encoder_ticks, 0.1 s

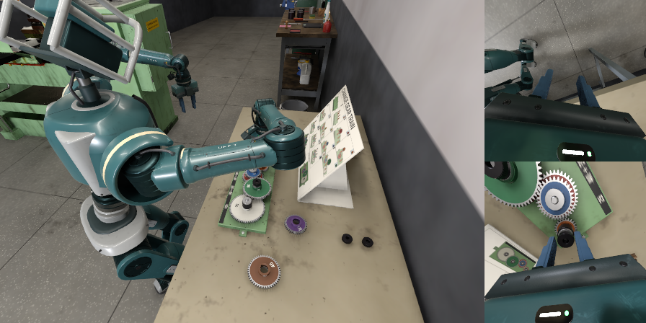R joints 100 38 -108 98 -83 78 -133, 473 -165 84, -1 0 -100, -20 98 0, 35. L joints 119 61 -122 112 -79 80 -44, 419 292 132, 0 0 -100, 100 0 0, 46. Torso joints 392. Base. Camera -33 -674 687, 47 59 -66, 77 -64 -3
3184,2479,823,3165,1099,2931,535,35,3405,2742,664,3320,1148,2957,1546,46,392,0,0,2048

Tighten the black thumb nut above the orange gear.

3186,2478,820,3163,1100,2931,249,0,3406,2742,665,3320,1149,2959,1545,46,391,0,0,2048
